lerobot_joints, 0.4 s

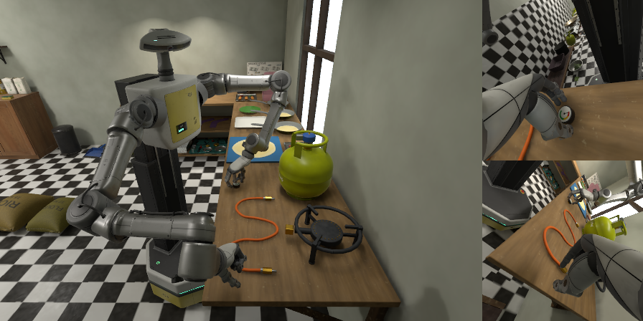R joints 24 61 -14 87 104 -82 -105, 596 -447 90, 38 13 -91, -32 95 0, 17, tips 15 27 134, 16 74 136, 7 47 80, -11 44 71. L joints 88 43 -134 119 -31 8 76, 335 66 31, -1 0 -100, 51 86 -1, 51, tips 13 -17 134, 26 -84 136, 7 -85 136, -11 -43 72. Torso joints 718. Base. Camera 816 -849 732, -38 79 -49, 90 43 -3
{"right_j1.pos": 23.8, "right_j2.pos": 61.4, "right_j3.pos": -14.5, "right_j4.pos": 87.2, "right_j5.pos": 104.5, "right_j6.pos": -82.1, "right_j7.pos": -105.3, "right_grip.pos": 16, "right_thumb_x.pos": 14.7, "right_thumb_y.pos": 27.3, "right_thumb_z.pos": 134.4, "right_index_x.pos": 16.5, "right_index_y.pos": 74.0, "right_index_z.pos": 135.5, "right_middle_x.pos": 6.9, "right_middle_y.pos": 47.1, "right_middle_z.pos": 80.3, "right_ring_x.pos": -10.6, "right_ring_y.pos": 43.5, "right_ring_z.pos": 71.2, "left_j1.pos": 87.8, "left_j2.pos": 42.9, "left_j3.pos": -134.2, "left_j4.pos": 118.5, "left_j5.pos": -30.9, "left_j6.pos": 8.0, "left_j7.pos": 76.2, "left_grip.pos": 49, "left_thumb_x.pos": 13.1, "left_thumb_y.pos": -17.1, "left_thumb_z.pos": 134.0, "left_index_x.pos": 25.8, "left_index_y.pos": -84.5, "left_index_z.pos": 135.6, "left_middle_x.pos": 6.7, "left_middle_y.pos": -84.7, "left_middle_z.pos": 135.5, "left_ring_x.pos": -10.6, "left_ring_y.pos": -43.5, "left_ring_z.pos": 71.6, "t1.pos": 717.8, "forward.pos": 0.0, "left.pos": 0.0, "turn_left.pos": 0.0}

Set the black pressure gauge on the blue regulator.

{"right_j1.pos": 23.7, "right_j2.pos": 61.4, "right_j3.pos": -14.5, "right_j4.pos": 87.2, "right_j5.pos": 104.5, "right_j6.pos": -82.1, "right_j7.pos": -105.3, "right_grip.pos": 16, "right_thumb_x.pos": 14.7, "right_thumb_y.pos": 27.4, "right_thumb_z.pos": 134.4, "right_index_x.pos": 15.8, "right_index_y.pos": 73.8, "right_index_z.pos": 135.7, "right_middle_x.pos": 6.8, "right_middle_y.pos": 47.4, "right_middle_z.pos": 80.2, "right_ring_x.pos": -11.1, "right_ring_y.pos": 43.5, "right_ring_z.pos": 71.3, "left_j1.pos": 87.1, "left_j2.pos": 42.5, "left_j3.pos": -134.1, "left_j4.pos": 117.8, "left_j5.pos": -30.9, "left_j6.pos": 7.8, "left_j7.pos": 75.9, "left_grip.pos": 50, "left_thumb_x.pos": 13.2, "left_thumb_y.pos": -16.9, "left_thumb_z.pos": 133.8, "left_index_x.pos": 26.0, "left_index_y.pos": -84.7, "left_index_z.pos": 135.5, "left_middle_x.pos": 6.7, "left_middle_y.pos": -85.0, "left_middle_z.pos": 135.7, "left_ring_x.pos": -10.6, "left_ring_y.pos": -43.5, "left_ring_z.pos": 72.0, "t1.pos": 717.8, "forward.pos": 0.2, "left.pos": 0.1, "turn_left.pos": 0.0}
